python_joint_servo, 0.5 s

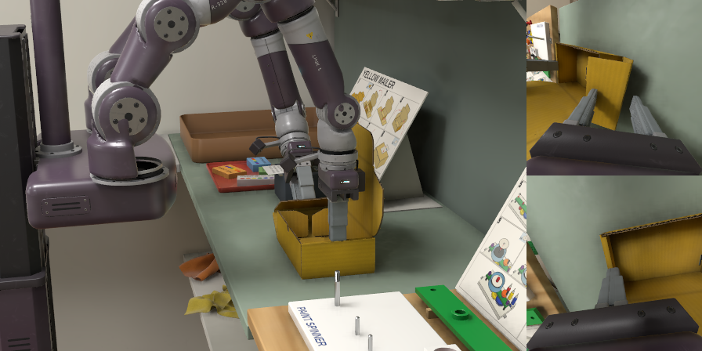R joints -2 28 24 104 -1 24 3, 422 -179 79, 0 -1 -100, 2 100 -1, 0. L joints 6 42 24 98 67 48 -68, 427 75 63, -2 -69 -73, 2 73 -69, 60. Torso joints 782. Base. Camera -5 -1613 584, 19 95 -26, 98 -21 -2
right.servo_j([-0.026, 0.491, 0.414, 1.819, -0.013, 0.420, 0.061])
right.gripper.move(0.000)
left.servo_j([0.101, 0.730, 0.427, 1.705, 1.173, 0.830, -1.189])
left.gripper.move(0.060)
torso.move(0.782)
base.move(0.000, 0.000, 0.000)

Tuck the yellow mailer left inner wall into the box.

right.servo_j([-0.025, 0.514, 0.422, 1.808, -0.008, 0.406, 0.054])
left.servo_j([0.101, 0.750, 0.436, 1.686, 1.197, 0.846, -1.214])
